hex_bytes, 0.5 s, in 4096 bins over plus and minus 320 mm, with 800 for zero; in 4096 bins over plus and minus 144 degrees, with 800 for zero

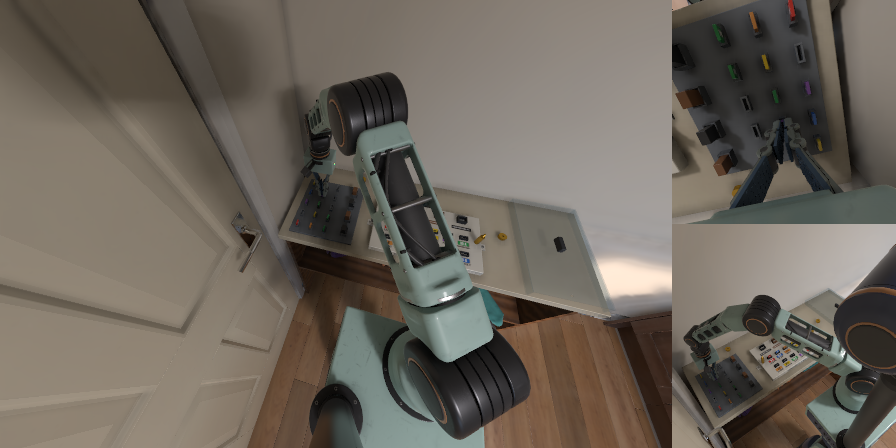R -51 659 572, 0 100 0, -97 0 26, 4. Base. Camera 701, 0 84 54, 100 0 0

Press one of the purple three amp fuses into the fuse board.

8067F87998008017F9FFF800800800
